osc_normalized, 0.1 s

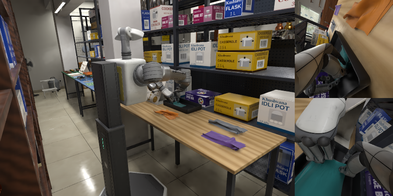R 676 224 33, -2 0 -100, 10 99 0, 5, tips 16 35 134, 18 65 136, 7 48 75, -11 45 67. L 603 225 34, 46 0 -89, 0 100 0, 7, tips 16 -35 135, 17 -68 136, 7 -47 74, -11 -43 68. Base. Camera -501 -1120 597, 51 82 -28, 84 -54 -6

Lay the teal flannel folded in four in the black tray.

[-0.001, 0.006, 0.000, 0.000, 0.000, 0.000, 0.59, 0.000, 0.000, 0.000, 0.000, -0.008, 0.000, 0.000, 0.000, 0.000, 0.000, -0.009, 0.013, 0.000, 0.009, 0.000, 0.000, 0.000, 0.000, 0.60, -0.001, -0.002, 0.006, 0.000, 0.000, 0.000, 0.000, 0.000, 0.000, 0.000, 0.000, 0.000, 0.000, 0.000, 0.000]
